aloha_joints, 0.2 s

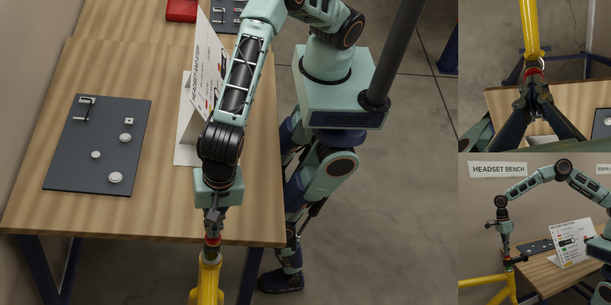R joints -41 48 28 74 -23 63 -25, 355 507 198, 0 0 -100, 99 11 0, 0. Torso joints 435. Base. Camera 427 1128 1167, -9 -65 -75, -100 5 8
[-0.711, 0.843, 0.495, 1.294, -0.409, 1.100, -0.434, 0.00, 0.435, 0.000, 0.000, 0.000]

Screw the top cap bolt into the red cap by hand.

[-0.773, 0.828, 0.391, 1.290, -0.325, 1.082, -0.027, 0.00, 0.435, 0.000, 0.000, 0.000]
